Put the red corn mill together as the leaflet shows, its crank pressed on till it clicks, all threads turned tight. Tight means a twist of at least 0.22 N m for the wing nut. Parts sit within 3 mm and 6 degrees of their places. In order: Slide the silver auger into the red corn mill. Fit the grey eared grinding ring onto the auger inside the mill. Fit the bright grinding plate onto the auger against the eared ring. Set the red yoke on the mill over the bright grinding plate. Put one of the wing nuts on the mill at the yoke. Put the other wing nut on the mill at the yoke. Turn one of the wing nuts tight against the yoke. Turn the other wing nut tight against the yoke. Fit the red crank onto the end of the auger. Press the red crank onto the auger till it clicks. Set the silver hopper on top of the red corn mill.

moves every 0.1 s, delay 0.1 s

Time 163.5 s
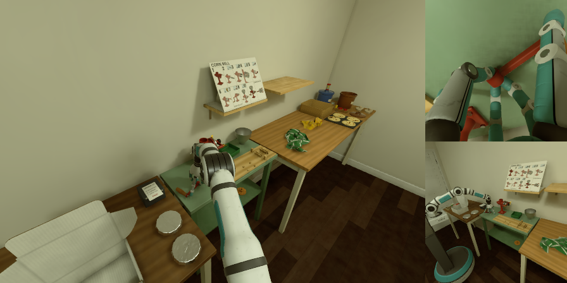C532 R478703450492600501419493558011t500485646i597468642m508510645r491510645l408470644e506596360 E468532

R500506499t500529479r501476486
R500504499
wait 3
R500501498m497471480
R500502498
hold
hold
R500499499500500500500
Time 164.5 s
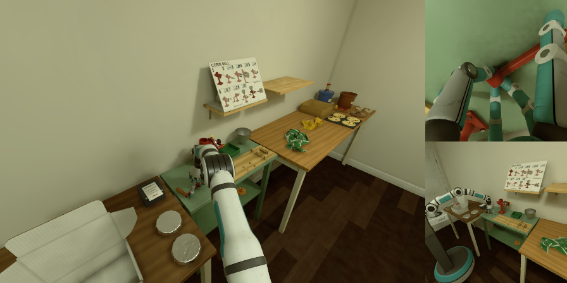C532 R478705450492600501419493558011t500485646i597468642m507510645r491510645l408470644e505598361 E468532

hold
hold
hold
R500498499500500500500
hold
hold
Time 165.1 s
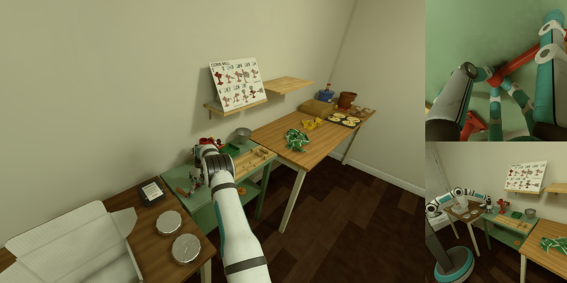C532 R478705450491600500419492558011t500484646i597468642m507510645r491510645l408470644e506598360 E468532

hold
R500498499500500500500t500530478m498471481r502477486
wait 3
R501500499t500525483m497476485r504482489
Rt500510495i501500500m498491496r501493497
Rt500499500m501500500r499500500
Rm501500500r499500500
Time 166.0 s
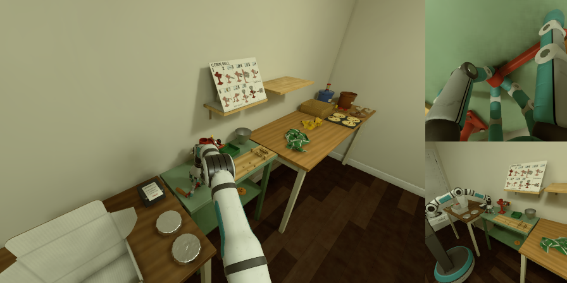C532 R478704450490600500419492558012t500484646i597468642m507510645r491510645l408470644e506598361 E468532

R500499499t500500499m501500499r499500499
Rt500500499i499500501m501500499r499500499
Rt500499499i500500501m503502500r498502500l499500499
Rt500496499i505498497m505506500r495506500l493498496
Rt500495499i508497494m506508501r496506501l488496492
